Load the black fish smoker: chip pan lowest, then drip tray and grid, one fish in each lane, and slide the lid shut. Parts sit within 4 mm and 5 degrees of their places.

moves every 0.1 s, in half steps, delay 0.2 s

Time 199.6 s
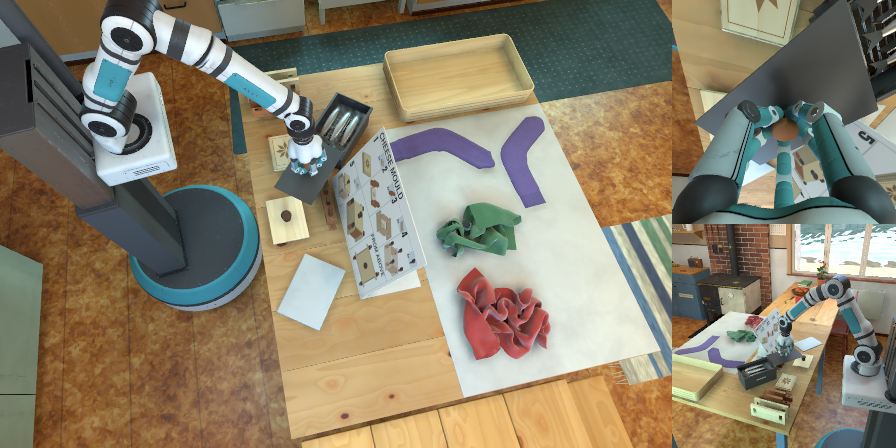C567 R482779417506600497588493453017t500485646i515496646m510514646r490514647l485496646e400651423

R496508499
R494506499500500498500
R494504501
R496500501500500500500
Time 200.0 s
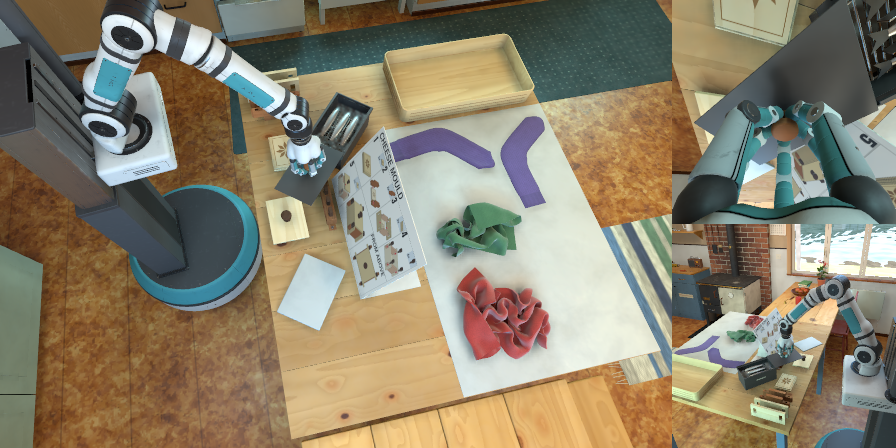C567 R482782417509599495587490453017t500485646i515496646m510514646r490514647l485496646e400651424

R498498501501500502500
R498498500503500505500
R498500500503500505500
R500500500503500505500
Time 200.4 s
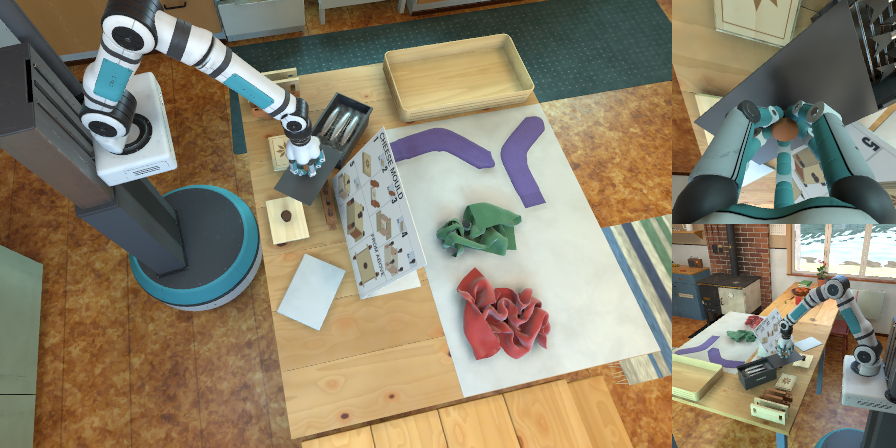C567 R481783418508600496588491453017t500485646i515496646m510514646r490514647l485496646e401651424

R500500498
R500500498501500502500
R501498502501500502500
R505498505501500502500
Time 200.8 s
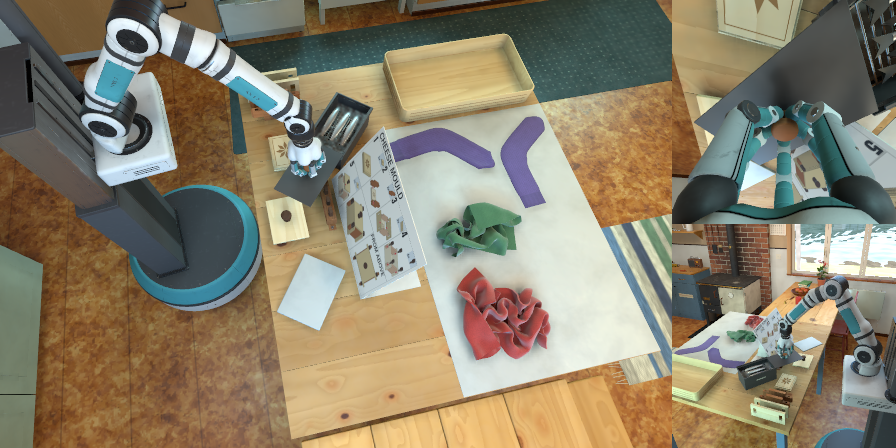C567 R481783418505600497588494452017t500485646i515496646m510514646r490514647l485496646e402652423

R507498512501500502500
R508498516
R511496523
R512496526
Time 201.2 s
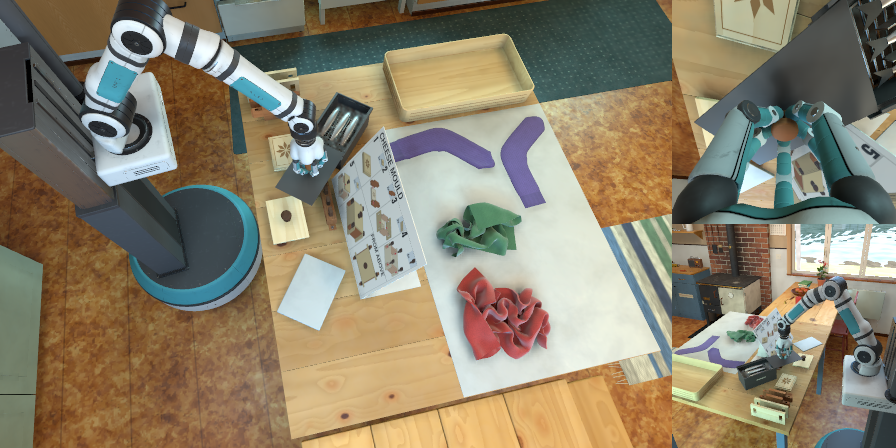C567 R483784420503600499588496452017t500485646i515496646m510514646r490514647l485496646e404653424

R508496518
R502496507
hold
hold
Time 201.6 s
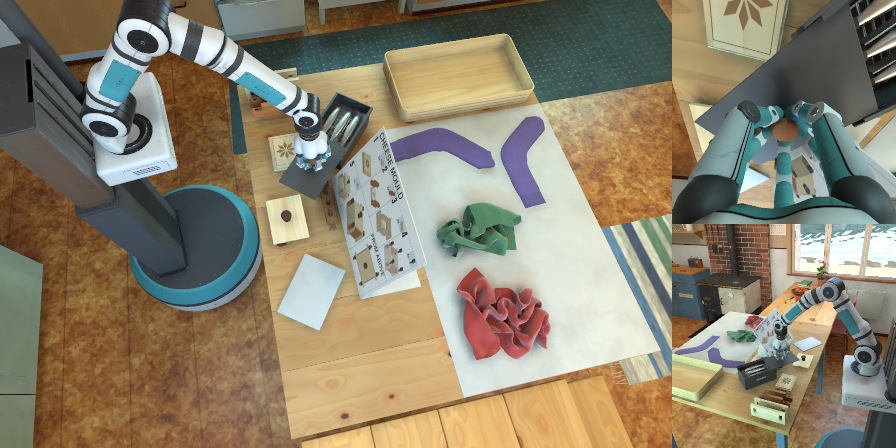C567 R485784424503600498588496452017t500485646i515496646m510514646r490514647l485496646e406655426

hold
R510496519
R521496540
R531498559
R537498569498500500500
